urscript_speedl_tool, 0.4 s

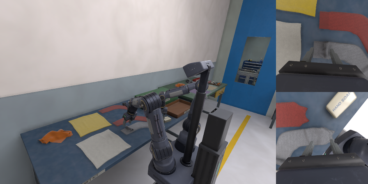R 228 650 1138, 0 100 0, 99 0 -14, 56. L -53 648 1046, -24 94 24, 71 0 71, 56. Base. Camera 1523, 2 33 94, 100 -6 0

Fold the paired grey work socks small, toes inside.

speedl(in_tool([-0.002, 0.034, 0.038, 0.12, -0.01, 0.00]), a=5) # right
rq_move(144) # right
speedl(in_tool([0.013, -0.055, -0.041, 0.01, -0.11, 0.00]), a=5) # left
rq_move(125) # left
set_base([0.000, 0.000, 0.000])
